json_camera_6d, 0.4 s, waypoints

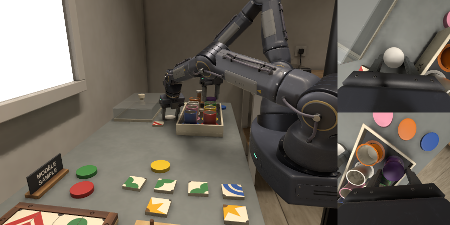R 212 -73 1171, 1 95 32, 87 -17 47, 67. L 7 19 1146, -9 79 60, 95 -12 30, 59. Base. Camera 366, -3 -96 -29
{"right": {"position": [0.212, -0.073, 1.171], "rotation": [-0.496, -0.271, 0.825, 0.868, -0.167, 0.467], "gripper": 0.067}, "left": {"position": [0.007, 0.019, 1.146], "rotation": [-0.311, -0.596, 0.741, 0.946, -0.123, 0.299], "gripper": 0.059}, "base": [0.000, 0.000, 0.000]}

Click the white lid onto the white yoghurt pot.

{"right": {"position": [0.212, -0.089, 1.166], "rotation": [-0.496, -0.272, 0.825, 0.868, -0.167, 0.467], "gripper": 0.066}, "left": {"position": [0.007, 0.019, 1.146], "rotation": [-0.311, -0.596, 0.740, 0.946, -0.123, 0.298], "gripper": 0.054}, "base": [0.000, 0.000, 0.000]}
